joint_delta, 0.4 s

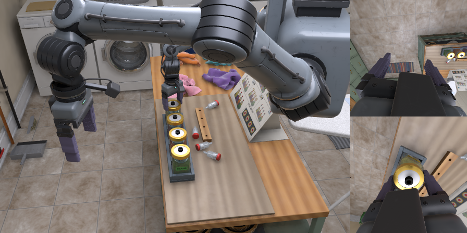R joints 50 53 -70 75 -71 -18 145, 475 -414 142, 0 0 -100, -65 -76 0, 76. L joints -34 147 27 78 -79 48 114, 527 419 606, 0 0 -100, 0 -100 0, 94. Torso joints 713. Base. Camera 207 991 1121, 15 -79 -59, -99 -16 -3

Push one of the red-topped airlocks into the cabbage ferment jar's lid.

R500500500500500500500515 B500500500
